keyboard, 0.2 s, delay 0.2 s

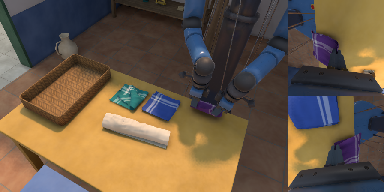R 250 751 671, 2 100 2, 47 -3 88, 3. L 339 752 623, -20 97 14, -48 3 -88, 3. Base. Camera 810, 1 72 69, 100 -2 0

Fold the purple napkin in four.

R> a10 f5 s17 i2 l1 x1 L> a10 f5 s18 i1 l1 x3
